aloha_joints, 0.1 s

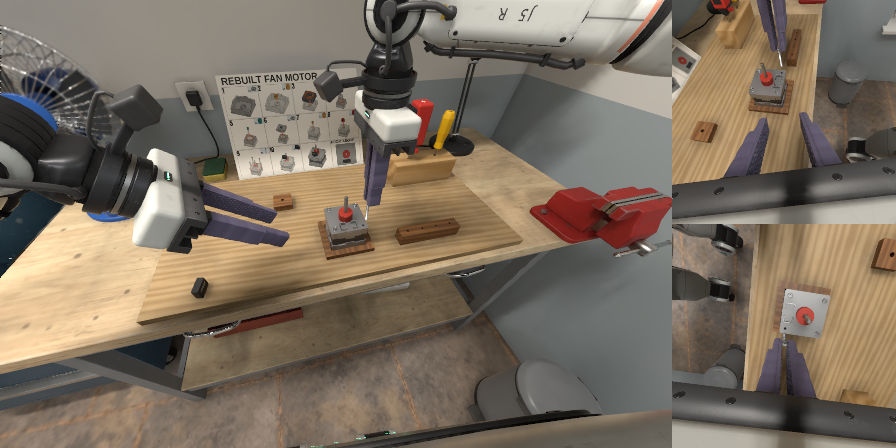R joints 116 28 -103 90 -67 91 -37, 474 -119 1060, 0 -1 -100, 99 12 0, 8. L joints 63 50 -44 129 -91 75 4, 408 60 1069, 27 -66 -71, -93 -38 0, 47. Torso joints 361. Base. Camera 150 -9 1331, 69 -9 -72, -12 -99 0
[1.098, 0.880, -0.761, 2.258, -1.595, 1.306, 0.072, 0.37, 2.033, 0.480, -1.790, 1.563, -1.167, 1.588, -0.649, 0.06, 0.361, 0.000, 0.000, 0.000]

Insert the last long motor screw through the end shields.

[1.097, 0.880, -0.760, 2.258, -1.594, 1.305, 0.071, 0.37, 2.015, 0.474, -1.793, 1.571, -1.179, 1.564, -0.636, 0.00, 0.361, 0.000, 0.000, 0.000]
